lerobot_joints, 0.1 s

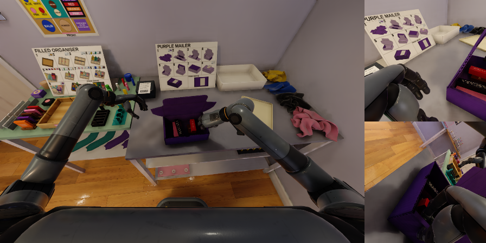R joints 13 48 -26 124 67 -66 -55, 491 -124 61, 34 3 -94, -7 100 1, 3, tips 15 34 123, 24 53 123, 6 55 124, -13 56 120. L joints 13 46 -5 111 79 -73 8, 539 213 126, -22 -46 -86, -89 46 -2, 44, tips 17 -16 124, 26 -76 125, 6 -76 125, -15 -77 121. Torso joints 604. Base. Head 0 53. Camera 123 0 591, 61 0 -79, 0 -100 0
{"right_j1.pos": 13.0, "right_j2.pos": 47.9, "right_j3.pos": -26.2, "right_j4.pos": 124.0, "right_j5.pos": 67.3, "right_j6.pos": -66.3, "right_j7.pos": -55.2, "right_grip.pos": 3, "right_thumb_x.pos": 15.2, "right_thumb_y.pos": 34.1, "right_thumb_z.pos": 123.0, "right_index_x.pos": 24.1, "right_index_y.pos": 53.0, "right_index_z.pos": 123.1, "right_middle_x.pos": 5.6, "right_middle_y.pos": 54.7, "right_middle_z.pos": 123.5, "right_ring_x.pos": -13.4, "right_ring_y.pos": 56.3, "right_ring_z.pos": 120.1, "left_j1.pos": 12.8, "left_j2.pos": 46.5, "left_j3.pos": -5.4, "left_j4.pos": 111.2, "left_j5.pos": 79.1, "left_j6.pos": -72.9, "left_j7.pos": 8.3, "left_grip.pos": 46, "left_thumb_x.pos": 17.2, "left_thumb_y.pos": -15.7, "left_thumb_z.pos": 123.8, "left_index_x.pos": 26.2, "left_index_y.pos": -76.2, "left_index_z.pos": 124.8, "left_middle_x.pos": 5.6, "left_middle_y.pos": -76.1, "left_middle_z.pos": 124.5, "left_ring_x.pos": -15.2, "left_ring_y.pos": -76.5, "left_ring_z.pos": 121.0, "t1.pos": 604.0, "forward.pos": 0.0, "left.pos": 0.0, "turn_left.pos": 0.0, "pan.pos": 0.0, "tilt.pos": 52.7}

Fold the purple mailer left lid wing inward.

{"right_j1.pos": 13.1, "right_j2.pos": 47.9, "right_j3.pos": -26.2, "right_j4.pos": 123.8, "right_j5.pos": 67.5, "right_j6.pos": -66.5, "right_j7.pos": -55.0, "right_grip.pos": 0, "right_thumb_x.pos": 21.2, "right_thumb_y.pos": 72.1, "right_thumb_z.pos": 104.0, "right_index_x.pos": 22.1, "right_index_y.pos": 34.0, "right_index_z.pos": 113.2, "right_middle_x.pos": 5.6, "right_middle_y.pos": 41.7, "right_middle_z.pos": 116.5, "right_ring_x.pos": -13.4, "right_ring_y.pos": 51.6, "right_ring_z.pos": 118.7, "left_j1.pos": 9.4, "left_j2.pos": 43.3, "left_j3.pos": -1.3, "left_j4.pos": 110.7, "left_j5.pos": 82.4, "left_j6.pos": -69.0, "left_j7.pos": 8.0, "left_grip.pos": 40, "left_thumb_x.pos": 17.1, "left_thumb_y.pos": -19.7, "left_thumb_z.pos": 123.8, "left_index_x.pos": 26.4, "left_index_y.pos": -74.1, "left_index_z.pos": 124.8, "left_middle_x.pos": 5.6, "left_middle_y.pos": -74.1, "left_middle_z.pos": 124.5, "left_ring_x.pos": -15.5, "left_ring_y.pos": -74.3, "left_ring_z.pos": 121.0, "t1.pos": 603.7, "forward.pos": 0.0, "left.pos": 0.0, "turn_left.pos": 0.0, "pan.pos": 0.0, "tilt.pos": 52.7}
